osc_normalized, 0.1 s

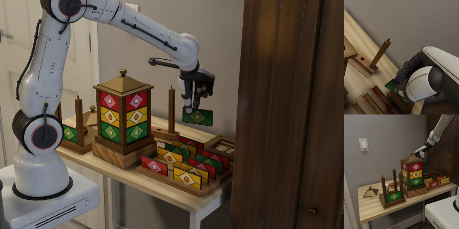R 638 -53 181, 5 2 -100, 91 41 6, 0, tips 21 56 176, 33 77 178, 8 76 178, -14 60 80, -31 59 72. Base. Camera -649 -1172 850, 68 63 -38, 69 -73 1

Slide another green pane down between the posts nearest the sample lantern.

[-0.032, 0.149, 0.073, -0.004, 0.000, 0.097, 1.00, 0.000, 0.000, 0.000, 0.000, 0.000, 0.000, 0.000, 0.000, 0.000, 0.000, 0.000, 0.000, 0.000, 0.000, 0.000, 0.000, 0.000, 0.000]
